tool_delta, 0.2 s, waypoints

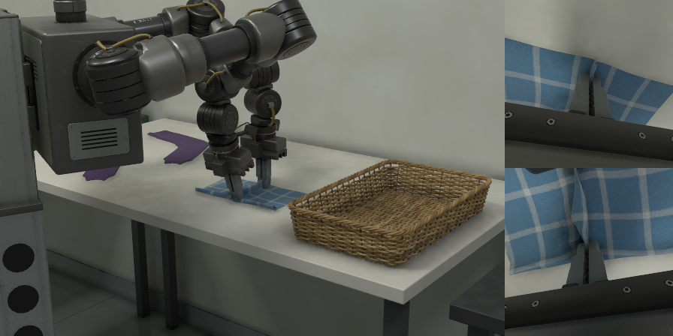R -47 574 1716, 18 95 25, 82 0 -58, 4. L 19 576 1800, 0 100 1, 82 0 -58, 3. Base. Camera 590, 0 29 96, 100 2 0

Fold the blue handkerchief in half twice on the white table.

R499501500500500500502 L499500501500500500499 B500500500
